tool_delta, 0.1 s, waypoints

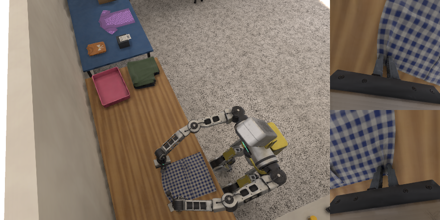R -97 1598 481, 5 99 -16, -95 0 -30, 14. L -20 1597 244, -12 97 21, 88 1 47, 11. Base. Camera 2393, -5 85 52, 100 5 0

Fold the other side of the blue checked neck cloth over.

R499496506500500500494 L498505505500500500497 B500500501
